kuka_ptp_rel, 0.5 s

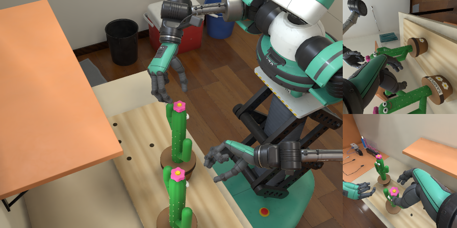R joints 95 18 -55 87 75 -80 58, 527 92 381, -18 47 -86, 95 31 -3, 47, tips 15 16 124, 23 78 125, 6 78 125, -10 40 66, -21 39 60. L joints 73 96 -70 125 125 -27 -109, 493 268 218, 83 -5 -55, 8 100 2, 38, tips 15 -20 125, 24 -73 125, 6 -73 125, -10 -40 66, -21 -39 59. Torso joints 241. Base. Camera 883 805 1152, -30 -61 -73, -90 43 0

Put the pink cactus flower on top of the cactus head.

R: PTP_REL {A1 7.72, A2 4.73, A3 2.61, A4 0.07, A5 1.11, A6 -7.81, A7 7.58}
R: GRIP(47.3)
L: PTP_REL {A1 -0.05, A2 -0.07, A3 -0.09, A4 -0.11, A5 0.11, A6 0.03, A7 -0.18}
L: GRIP(38.1)
